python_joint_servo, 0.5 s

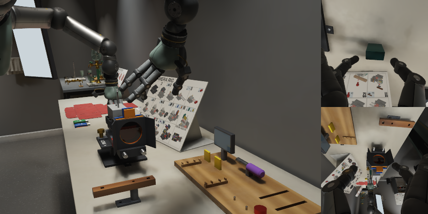R joints 126 76 -126 108 -71 31 -55, 457 -349 279, 0 47 -88, -100 0 0, 79, tips 0 -49 145, 23 101 131, 0 48 147, -23 102 129. L joints 96 36 -125 92 -59 4 53, 541 248 83, 0 1 -100, 6 100 1, 72, tips 0 46 145, 23 -103 129, 0 -43 147, -23 -99 133. Torso joints 879. Base. Camera 72 -1022 406, 48 85 -21, 86 -50 -5
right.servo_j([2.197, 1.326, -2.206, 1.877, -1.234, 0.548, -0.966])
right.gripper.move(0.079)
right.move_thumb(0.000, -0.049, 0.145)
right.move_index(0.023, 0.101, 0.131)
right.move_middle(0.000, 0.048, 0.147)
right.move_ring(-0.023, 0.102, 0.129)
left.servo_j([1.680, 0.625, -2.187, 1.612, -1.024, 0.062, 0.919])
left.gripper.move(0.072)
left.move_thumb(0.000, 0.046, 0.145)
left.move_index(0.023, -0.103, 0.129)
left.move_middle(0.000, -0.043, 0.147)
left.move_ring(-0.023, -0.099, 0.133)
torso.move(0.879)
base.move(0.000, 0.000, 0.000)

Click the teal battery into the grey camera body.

right.gripper.move(0.080)
right.move_thumb(0.000, -0.050, 0.145)
right.move_index(0.023, 0.103, 0.129)
right.move_ring(-0.023, 0.102, 0.130)
left.servo_j([1.613, 0.607, -2.194, 1.562, -0.980, 0.035, 0.897])
left.gripper.move(0.042)
left.move_thumb(0.000, 0.033, 0.145)
left.move_middle(0.000, -0.025, 0.147)
left.move_ring(-0.023, -0.102, 0.129)
